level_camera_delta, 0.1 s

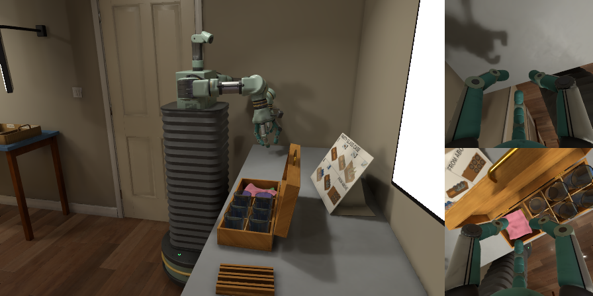R 190 353 1218, 23 97 -8, -95 20 -22, 44, tips 0 -29 146, 24 14 146, -28 16 146. L 294 490 1967, 0 100 0, -5 0 -100, 40, tips 0 28 147, 24 -14 147, -24 -14 146. Base. Camera 670, 0 29 96, 100 1 0

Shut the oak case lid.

R523483475502520490499t500499500i501501500m502499500 L500500500500500500499t500500500i500500500m500500500 B500500500
